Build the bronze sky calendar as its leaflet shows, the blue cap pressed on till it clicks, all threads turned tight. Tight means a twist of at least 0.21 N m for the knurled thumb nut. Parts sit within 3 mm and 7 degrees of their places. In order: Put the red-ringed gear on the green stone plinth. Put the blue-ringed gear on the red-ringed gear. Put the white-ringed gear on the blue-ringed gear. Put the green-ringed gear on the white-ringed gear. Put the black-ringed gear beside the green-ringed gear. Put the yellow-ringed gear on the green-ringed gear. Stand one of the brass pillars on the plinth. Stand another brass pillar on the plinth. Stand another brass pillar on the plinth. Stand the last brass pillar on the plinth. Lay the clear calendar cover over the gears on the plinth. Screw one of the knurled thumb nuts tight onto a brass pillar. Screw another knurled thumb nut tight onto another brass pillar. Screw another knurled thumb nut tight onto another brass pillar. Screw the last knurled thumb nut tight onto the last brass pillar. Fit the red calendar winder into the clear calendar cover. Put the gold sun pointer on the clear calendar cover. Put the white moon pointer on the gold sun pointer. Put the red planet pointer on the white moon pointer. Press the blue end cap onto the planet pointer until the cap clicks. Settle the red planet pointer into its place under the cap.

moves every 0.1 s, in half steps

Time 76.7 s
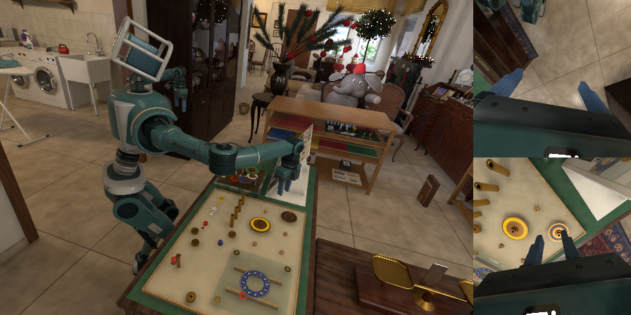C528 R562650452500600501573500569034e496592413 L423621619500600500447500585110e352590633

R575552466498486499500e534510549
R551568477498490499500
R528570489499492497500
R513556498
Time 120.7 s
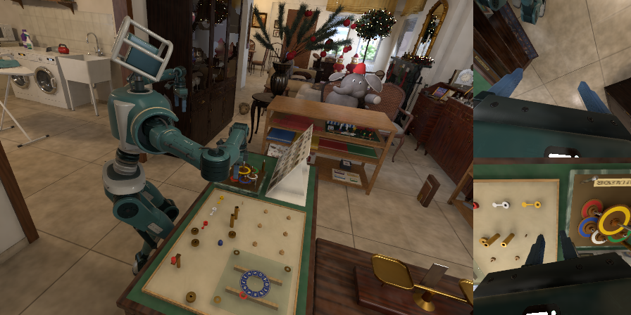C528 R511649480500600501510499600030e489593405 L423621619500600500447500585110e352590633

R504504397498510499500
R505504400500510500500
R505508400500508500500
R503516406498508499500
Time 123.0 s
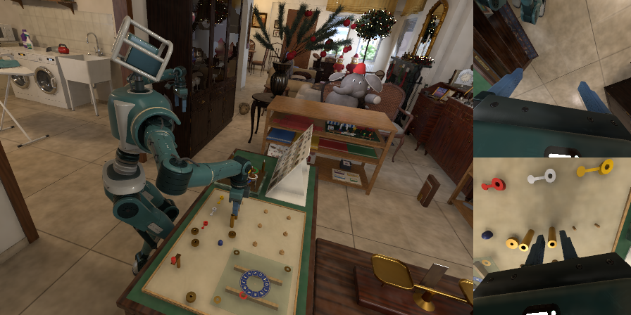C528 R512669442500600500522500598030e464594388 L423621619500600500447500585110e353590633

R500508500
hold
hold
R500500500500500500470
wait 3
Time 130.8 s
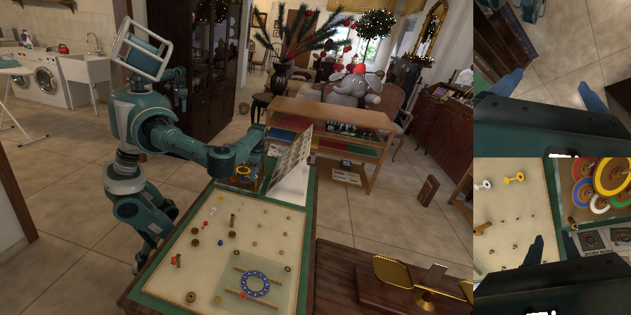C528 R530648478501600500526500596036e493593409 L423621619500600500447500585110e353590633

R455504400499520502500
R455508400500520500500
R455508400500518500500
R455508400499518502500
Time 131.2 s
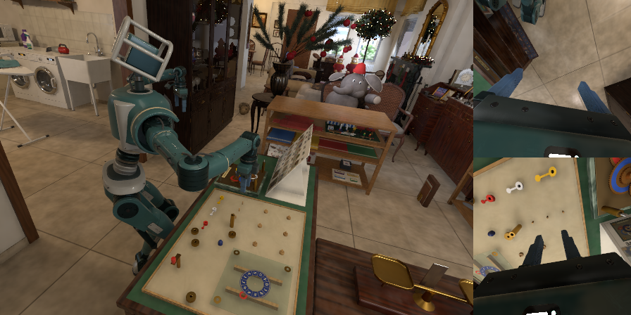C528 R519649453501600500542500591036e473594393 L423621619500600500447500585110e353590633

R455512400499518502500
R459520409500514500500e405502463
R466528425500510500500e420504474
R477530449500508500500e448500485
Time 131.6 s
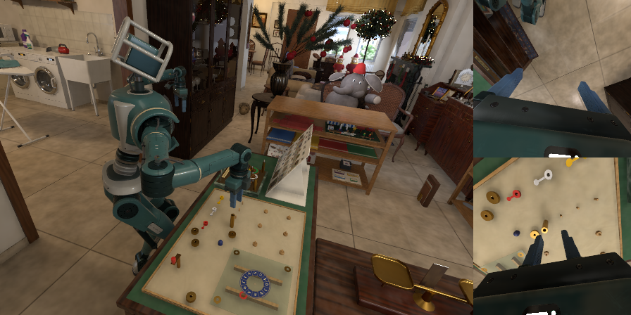C528 R510653433501600500552499585036e452594384 L423621619500600500447500585110e353590633

R490528478e480498495
R499520495e498500499
R500512500
hold
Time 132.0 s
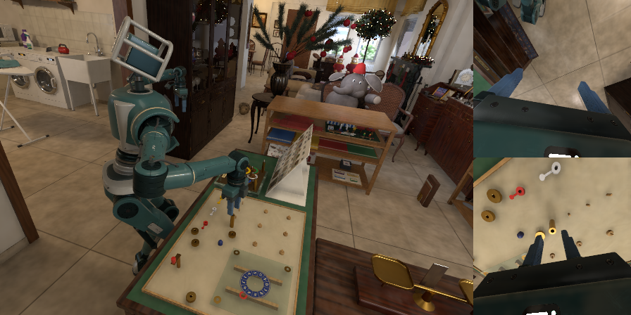C528 R509658430501600500553500585036e450594384 L423621619500600500447500585110e353590633

R500502500
hold
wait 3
R499506502
R499514502
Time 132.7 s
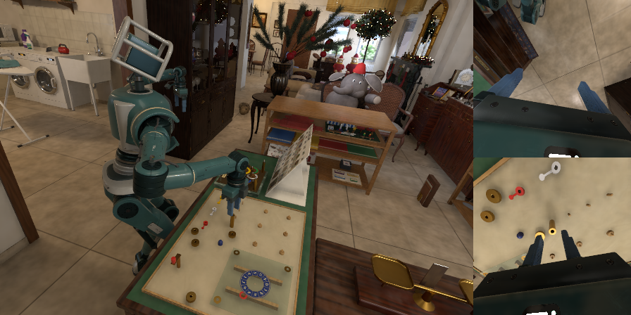C528 R509658430501600500553499585036e450594384 L423621619500600500447500585110e353590633

R498526503499500502500
R498536503
R499542502
R500542500502500501500
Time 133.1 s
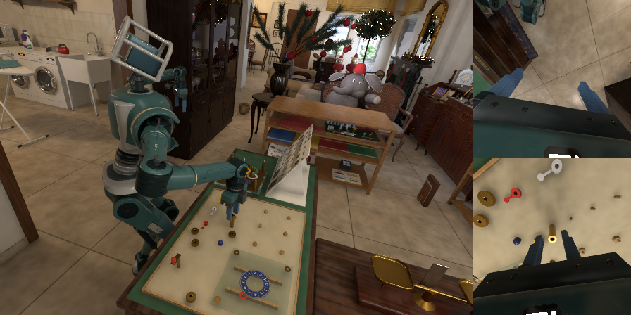C528 R508666431500600500553500585036e452593384 L423621619500600500447500585110e353590633

R500530500
R500518500
hold
R500502500
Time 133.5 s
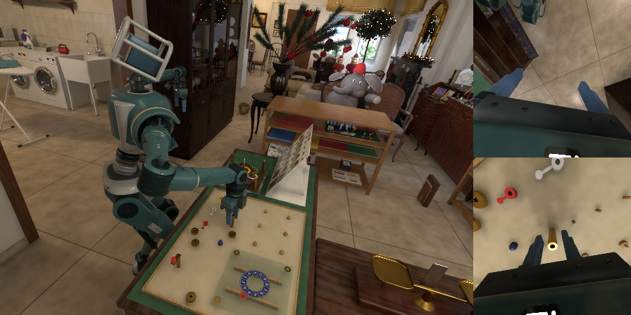C528 R508670431499600500553500585036e453593384 L423621619500600500447500585110e353590633

hold
hold
R500500500500500500464
hold
hold
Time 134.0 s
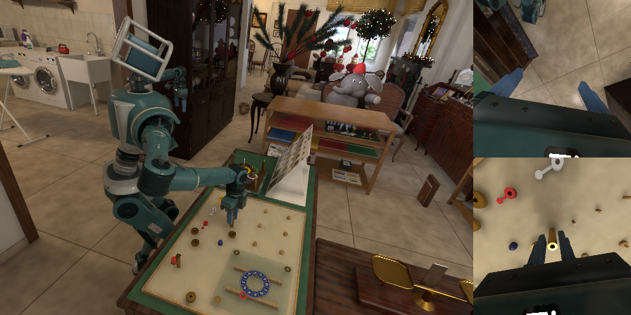C528 R508671431499600500553500585020e453593384 L423621619500600500447500585110e353590633

hold
hold
hold
R500494500
R500484500
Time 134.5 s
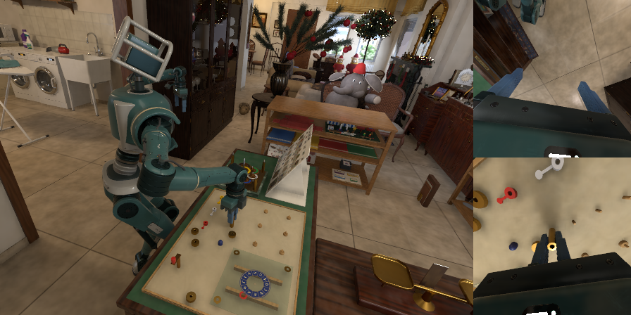C528 R508670431499600500553500585015e453593384 L423621619500600500447500585110e353590633

R500464500
R499442502e484504495
R496428518500502500500e494508499
R489430549500506500500e520506505
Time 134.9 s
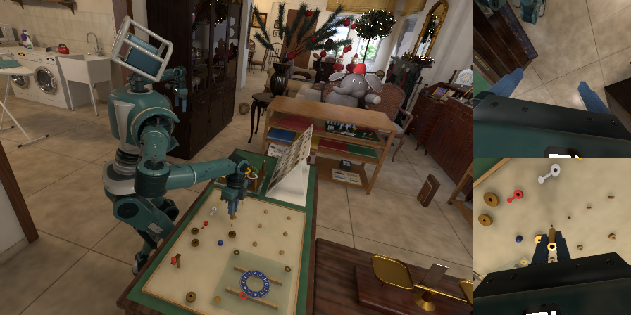C528 R508659432500600501554500584015e451594384 L423621619500600500447500585110e353590633

R485444578499510502500e548504510
R482460595499512502500
R481470601500514500500
R480474602500514500500
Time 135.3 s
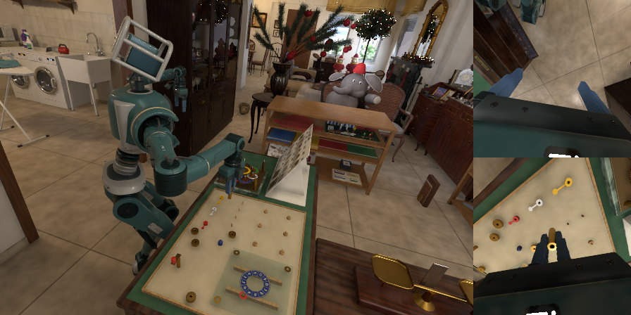C528 R504649452500600499561501579015e464594388 L423621619500600500447500585110e353590633

R480478602502516501500
R481480603502516501500
R480480605502516501500
R480478605500516500500e593486582
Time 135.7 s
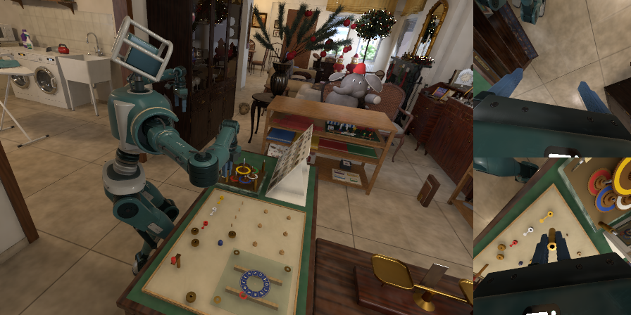C528 R499644475499600499570501571015e485593401 L423621619500600500447500585110e353590633

R481480601500516500500e583478590
R481482601502514501500e574484594
R481490596502512501500e562490594
R484504584502510501500
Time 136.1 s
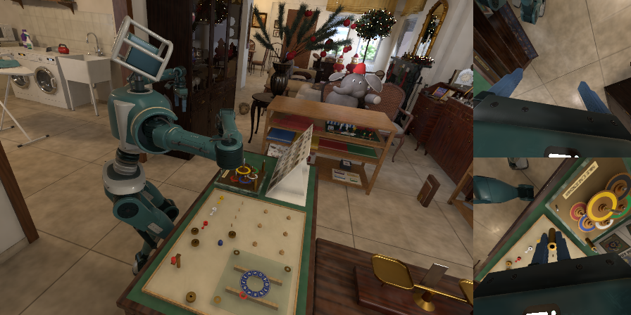C528 R495640497499600499577501563015e502589423 L423621619500600500447500585110e353589633

R489514557
R495518527
R500516507
R500510500500502500500
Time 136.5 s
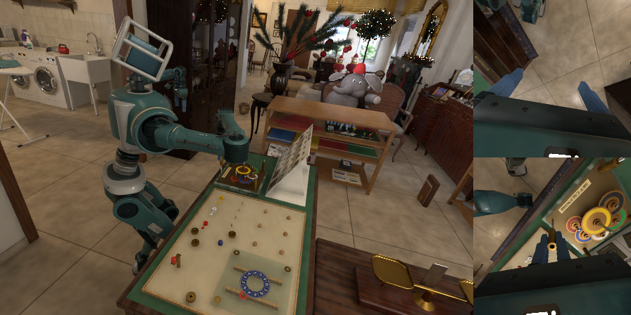C528 R494644505499600499579501562015e506590431 L423621619500600500447500585110e353590633

R501506498
hold
hold
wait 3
R500502500
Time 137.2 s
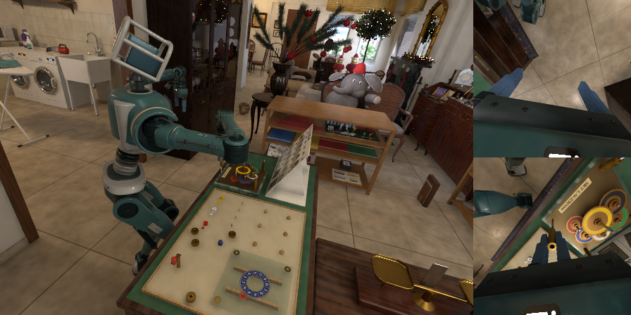C528 R494644505499600499579501561015e506591431 L423621619500600500447500585110e353590633

R500506500
R500510500
R500510500501498498500
R500510500
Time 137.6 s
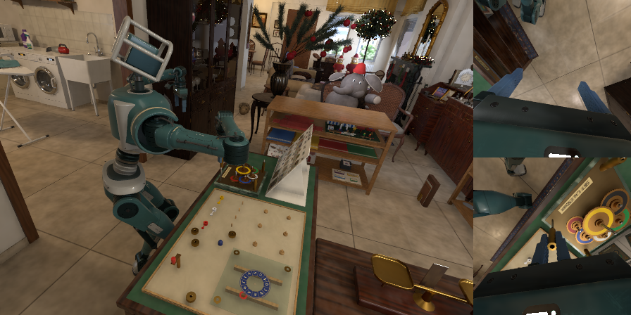C528 R494646505500600499579501561015e506592431 L423621619500600500447500585110e353590633

R500510500
R500510500
R500510500
R500508500
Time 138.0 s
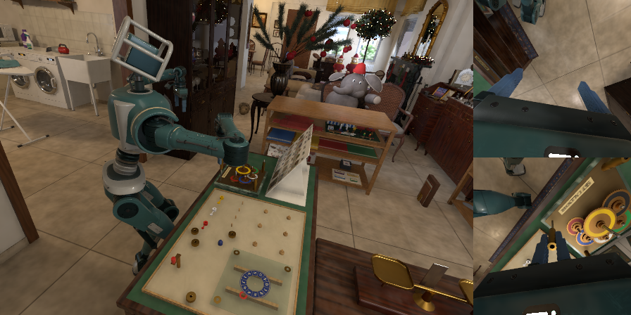C528 R494649505500600500579500562015e506593431 L423621619500600500447500585110e353590633

R500504500
R500502500
hold
hold
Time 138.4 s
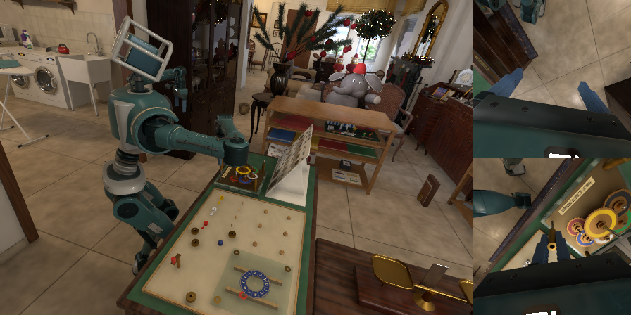C528 R494649505500600500579500562015e506593431 L423621619500600500447500585110e353590633

R500506500
R500518500
R500532500
R500544500
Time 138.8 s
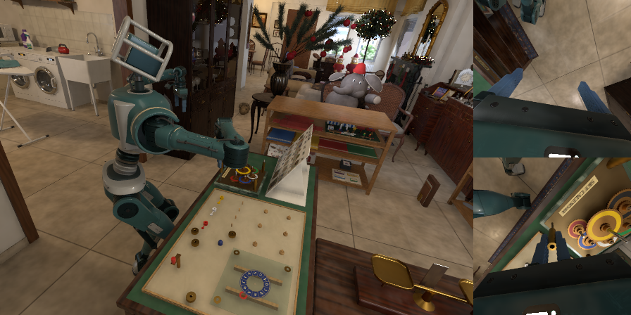C528 R494655505500600500579500562015e506595431 L423621619500600500447500585110e353590633

R500552500
R500550500
R500540500
R499526502
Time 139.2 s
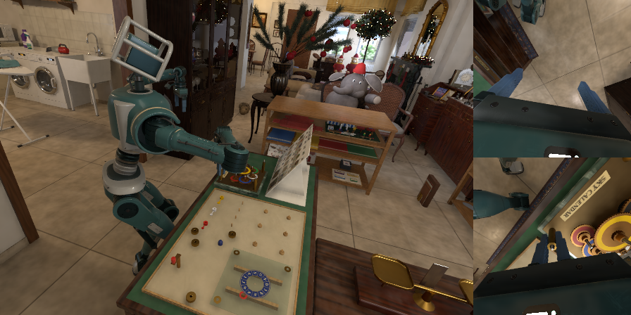C528 R494665504500600499579501562015e506600431 L423621619500600500447500585110e353590633

R500516500e501500503
R500510500
hold
hold
R500500500
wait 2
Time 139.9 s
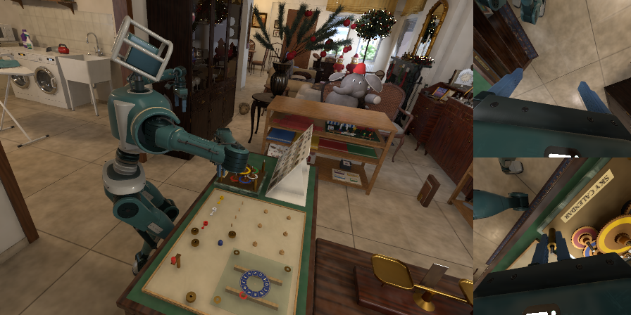C528 R494666505500600499579500562015e506600432 L423621619500600500447500585110e352590633

hold
R500500500500500500515
hold
hold
hold
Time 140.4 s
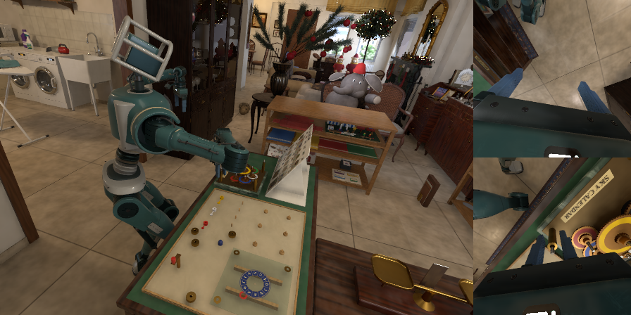C528 R494666505500600499579500562030e506600431 L423621619500600500447500585110e352590633

R500498500
R500490500
R500476500
R500458500
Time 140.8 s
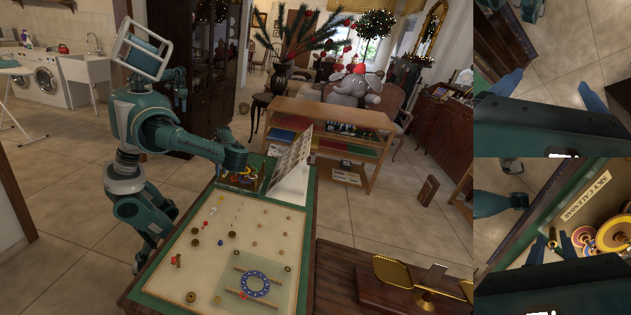C528 R494664505500600499579500562030e506599431 L423621619500600500447500585110e352590633

R498442499
R498426499
R500420500
R500428500
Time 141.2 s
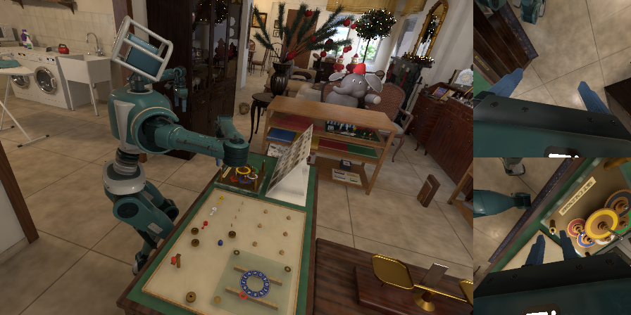C528 R494648505500600500579500562030e506593431 L423621619500600500447500585110e352590633

R498444499
R500462500
R502480501
R500492500
